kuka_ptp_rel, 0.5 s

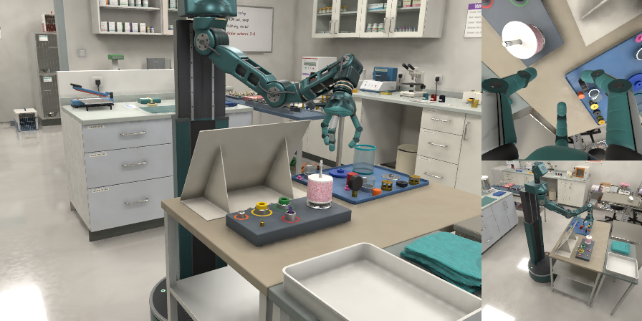R joints -38 54 66 -43 -110 -113, 554 281 213, 0 0 -100, -67 74 0, 78, tips 0 -54 153, 38 22 153, -38 22 152. Torso joints 730. Base. Camera 1700 -431 508, -91 31 -26, 32 95 1

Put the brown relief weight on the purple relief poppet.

PTP_REL {A1 -5.76, A2 -1.79, A3 0.82, A4 0.68, A5 2.15, A6 -1.08}
GRIP(39.0)
SET_thumb({thumb_x 0.0, thumb_y 17.4, thumb_z 0.1})
SET_index({index_x -12.3, index_y -6.8, index_z 0.1})
SET_middle({middle_x 12.0, middle_y -6.6, middle_z 0.1})
